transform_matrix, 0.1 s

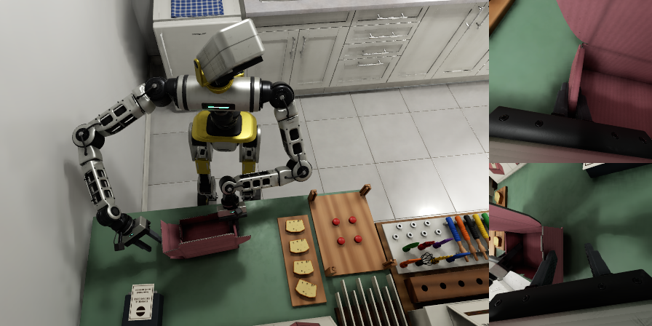R 529 -231 89, 25 60 -76, 41 -78 -47, 50. L 457 68 26, 65 15 -75, 23 -97 0, 9. Base. Camera 833 101 1266, -49 0 -87, -3 100 1
right matrix: 0.875 0.411 0.255 0.529 0.193 -0.780 0.596 -0.231 0.443 -0.472 -0.762 0.089; gripper: 0.050
left matrix: 0.727 0.225 0.648 0.457 0.168 -0.974 0.150 0.068 0.666 -0.001 -0.746 0.026; gripper: 0.009
base: 0.000 0.000 0.000

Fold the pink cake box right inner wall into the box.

right matrix: 0.840 0.467 0.277 0.528 0.189 -0.730 0.657 -0.197 0.509 -0.500 -0.701 0.103
left matrix: 0.726 0.214 0.654 0.456 0.162 -0.977 0.140 0.066 0.669 0.005 -0.744 0.025; gripper: 0.000
